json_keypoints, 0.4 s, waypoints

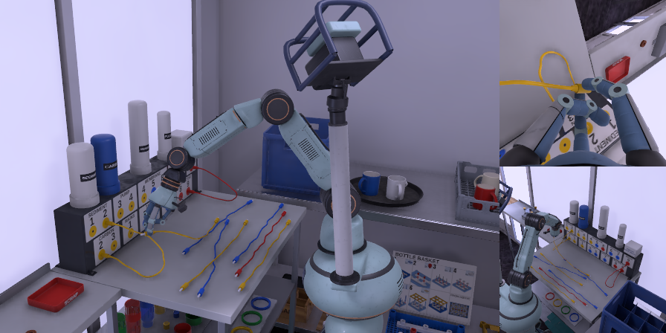R 521 304 162, 24 43 -87, 70 54 46, 19, tips 0 29 102, 11 1 144, -13 2 145. Base. Camera -283 1545 889, 33 -88 -33, -93 -36 2
{"arm": {"points": [492.5, 252.6, 266.4, 507.3, 293.2, 152.7, 534.9, 314.4, 170.6], "thumb": [0.0, 28.7, 102.3], "index": [11.4, 0.6, 144.3], "middle": [-12.5, 1.6, 144.8]}, "base": [0.0, 0.0, 0.000]}

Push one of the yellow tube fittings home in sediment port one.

{"arm": {"points": [542.5, 308.3, 283.9, 577.3, 349.8, 176.0, 599.7, 352.9, 187.4], "thumb": [0.0, 28.7, 102.2], "index": [-7.9, -1.7, 134.2], "middle": [6.4, -1.9, 134.6]}, "base": [0.1, 0.1, 0.000]}
